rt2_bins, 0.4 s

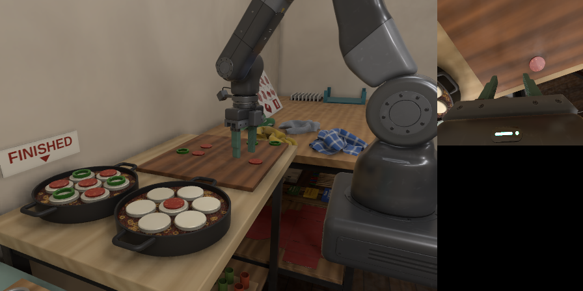R 407 -115 72, 0 1 -100, -31 -95 -1, 55. Base. Camera 140 616 320, 41 -87 -29, -91 -42 -1

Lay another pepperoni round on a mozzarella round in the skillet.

0 121 77 114 128 128 128 126 128 128 128
